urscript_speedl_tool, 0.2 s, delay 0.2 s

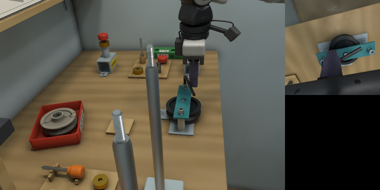R 103 331 585, -1 100 0, -21 0 -98, 0. Base. Camera 421, -4 52 85, 100 8 0

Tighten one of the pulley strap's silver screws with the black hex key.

speedl(in_tool([-0.068, -0.179, 0.001, 0.00, -0.02, -0.29]), a=5)
rq_move(255)
set_base([0.000, 0.000, 0.00])
